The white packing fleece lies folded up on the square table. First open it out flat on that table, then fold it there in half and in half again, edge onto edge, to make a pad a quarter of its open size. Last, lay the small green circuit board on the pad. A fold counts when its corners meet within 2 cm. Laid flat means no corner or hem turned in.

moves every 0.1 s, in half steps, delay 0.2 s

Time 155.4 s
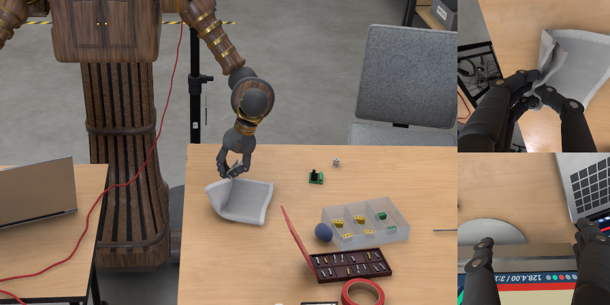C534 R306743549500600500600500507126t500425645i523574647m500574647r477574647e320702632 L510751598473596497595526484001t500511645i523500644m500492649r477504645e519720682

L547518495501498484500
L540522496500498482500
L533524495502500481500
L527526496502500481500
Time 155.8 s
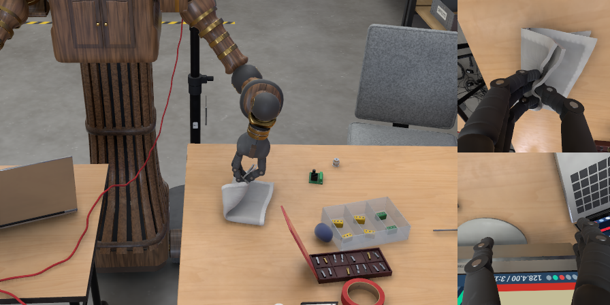C534 R306743549500600500600500507126t500425645i523574647m500574647r477574647e320702632 L520755597483598497597517485001t500511645i523500644m500492649r477504645e520719681

L521528496502500481500
L516526496503500483500
L510522497504500485500
L504512500
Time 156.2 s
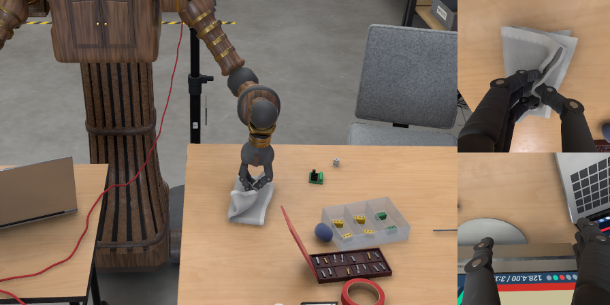C534 R306743549500600500600500507126t500425645i523574647m500574647r477574647e320702632 L526761596496600499599504485001t500511645i523500644m500492649r477504645e516721679

L501504502
Li500501500
hold
L500500500
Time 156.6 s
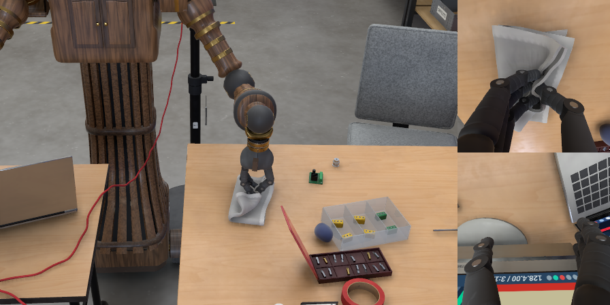C534 R306743549500600500600500507126t500425645i523574647m500574647r477574647e320702632 L526762596500600500599501485001t500511645i523501644m500492649r477504644e515722679

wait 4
L503498501t500492496i500498500m500509496r500498500
L506496499t500503499i500487502m500497498r500486502
L508496498t500515500i500477502m500485498r500475502
L506496499t500519500i500480501m500481498r500472502
L506496499t500518501i500481501m500482499r500478501
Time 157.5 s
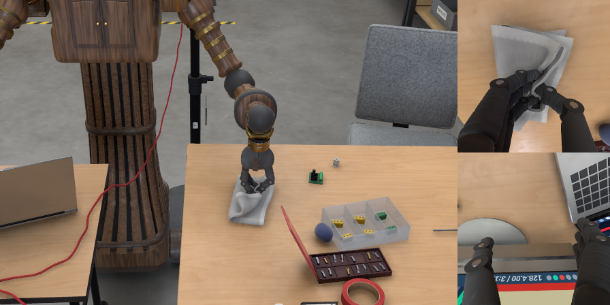C534 R306743549500600500600500507126t500425645i523574647m500574647r477574647e320702632 L527762596500600500599500485004t500511644i523495645m500490648r477498645e515721678

L506496499t500510500m500490499
L507496501m500496500
L507494501
L506478499
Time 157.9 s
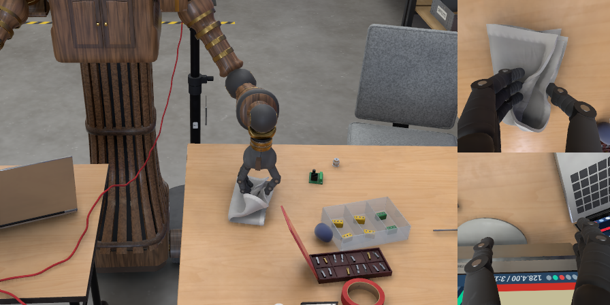C534 R306743549500600500600500507126t500425645i523574647m500574647r477574647e320702632 L529761595500600500599501485039t500529645i523474647m500472646r477473647e516721678

L504460498
L497450495497500499500
L488448490494500501500
L483454488494500501500
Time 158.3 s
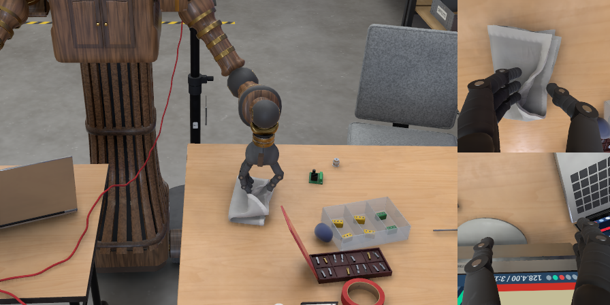C534 R306743549500600500600500507126t500425645i523574647m500574647r477574647e320702632 L530755595500600500599500485040t500530645i523473647m500472647r477472647e518719677

L481464489494500501500
L487480493
hold
hold
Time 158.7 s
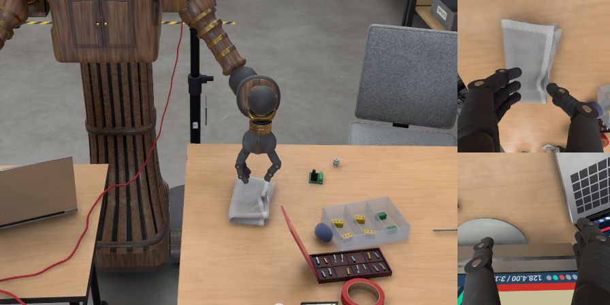C534 R306743549500600500600500507126t500425645i523574647m500574647r477574647e320702632 L526746592499600495599500485040t500530645i523473647m500472647r477472647e518718675

hold
L494506496502496508500t500498500i500502500m500501500r500501500
L488514490502492517500t500495499i500503499m500503499r500503499
L486522485504488522500t500498500i500501500m500501500r500501500
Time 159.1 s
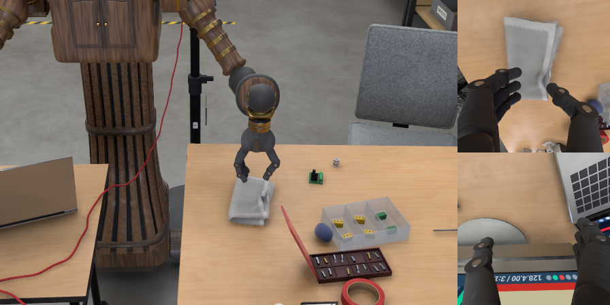C534 R306743549500600500600500507126t500425645i523574647m500574647r477574647e320702632 L526747592497600496599503486040t500530645i523473647m500472647r477472647e518718675

L482528482506486526500t500495499i500503499m500503499r500504499
L481528480506486526500t500501500i500499500m500501500r500500501
L483526484505488524500
L487528488504490518500t500502501
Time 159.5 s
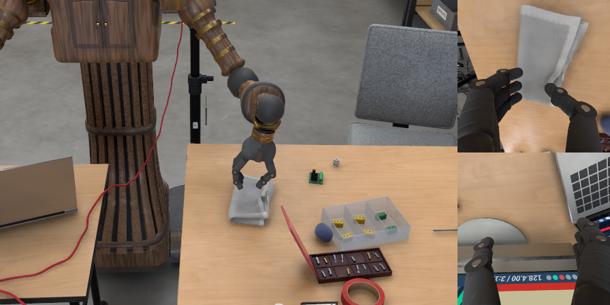C534 R306743549500600500600500507126t500425645i523574647m500574647r477574647e320702632 L521752588479598499598521496034t500526644i523475646m500474646r477475646e517716670

L494532492504494512500
L502532495501496506500r500500499
L510526497
L520518499
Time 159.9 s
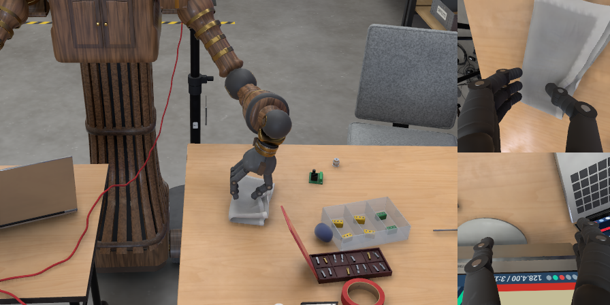C534 R306743549500600500600500507126t500425645i523574647m500574647r477574647e320702632 L520759586469595500595531502036t500528645i523474646m500474646r477474647e515716668

L524508499
L525502496
L525502496
L525496496
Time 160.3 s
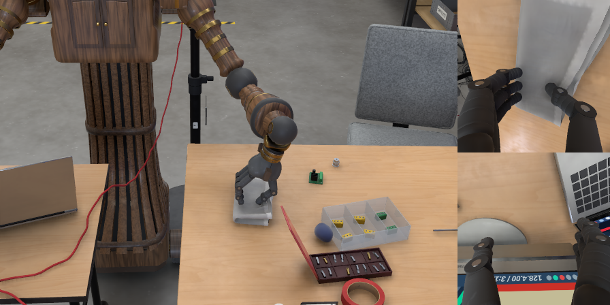C534 R306743549500600500600500507126t500425645i523574647m500574647r477574647e320702632 L524762585469595500595531502036t500527645i523474646m500474646r477474646e516714667

L521488496t500497500i500503501m500503501r500503501
L514474497500498500500t500497499i500501500m500501500r500501500
L509464500500494500500t500498500i500503500m500502500r500502500
L502468499501486497500t500496499
